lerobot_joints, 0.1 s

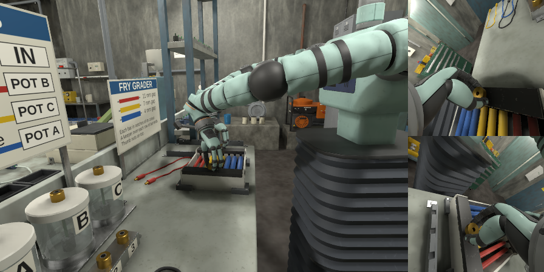R joints 72 46 -82 79 146 -81 -68, 444 -123 959, 0 -1 -100, -58 81 -1, 23, tips 12 21 105, 18 56 106, 3 56 105. L joints 80 13 -83 52 143 -145 -124, 478 83 957, 0 0 -100, 57 -82 0, 23, tips 15 -20 105, 18 -56 106, 3 -55 106. Torso joints 348. Base. Camera 460 731 1229, 6 -96 -26, -100 -5 -4
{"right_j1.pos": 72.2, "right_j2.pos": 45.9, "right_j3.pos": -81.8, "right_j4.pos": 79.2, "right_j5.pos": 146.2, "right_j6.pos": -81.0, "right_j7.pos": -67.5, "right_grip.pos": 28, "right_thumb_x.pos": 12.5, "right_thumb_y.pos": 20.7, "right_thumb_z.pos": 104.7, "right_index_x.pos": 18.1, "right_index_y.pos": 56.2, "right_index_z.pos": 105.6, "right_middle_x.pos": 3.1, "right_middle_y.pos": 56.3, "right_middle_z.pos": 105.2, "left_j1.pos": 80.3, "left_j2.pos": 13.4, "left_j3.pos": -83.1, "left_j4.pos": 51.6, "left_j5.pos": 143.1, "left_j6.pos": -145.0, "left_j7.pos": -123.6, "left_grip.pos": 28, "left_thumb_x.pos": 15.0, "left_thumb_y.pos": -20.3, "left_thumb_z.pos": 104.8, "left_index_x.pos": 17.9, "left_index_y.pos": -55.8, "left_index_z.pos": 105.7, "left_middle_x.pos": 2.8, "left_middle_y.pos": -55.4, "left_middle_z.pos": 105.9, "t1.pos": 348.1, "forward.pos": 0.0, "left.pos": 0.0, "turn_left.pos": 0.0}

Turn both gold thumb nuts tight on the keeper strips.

{"right_j1.pos": 70.9, "right_j2.pos": 53.9, "right_j3.pos": -84.1, "right_j4.pos": 91.8, "right_j5.pos": 132.7, "right_j6.pos": -55.3, "right_j7.pos": -49.1, "right_grip.pos": 10, "right_thumb_x.pos": 13.4, "right_thumb_y.pos": 28.1, "right_thumb_z.pos": 103.4, "right_index_x.pos": 18.0, "right_index_y.pos": 52.4, "right_index_z.pos": 104.3, "right_middle_x.pos": 3.2, "right_middle_y.pos": 54.7, "right_middle_z.pos": 104.9, "left_j1.pos": 79.1, "left_j2.pos": 17.3, "left_j3.pos": -83.5, "left_j4.pos": 66.7, "left_j5.pos": 128.6, "left_j6.pos": -143.1, "left_j7.pos": -140.6, "left_grip.pos": 10, "left_thumb_x.pos": 12.5, "left_thumb_y.pos": -27.7, "left_thumb_z.pos": 103.5, "left_index_x.pos": 17.5, "left_index_y.pos": -51.2, "left_index_z.pos": 104.6, "left_middle_x.pos": 3.0, "left_middle_y.pos": -51.9, "left_middle_z.pos": 104.8, "t1.pos": 348.5, "forward.pos": 0.0, "left.pos": -0.1, "turn_left.pos": 0.0}
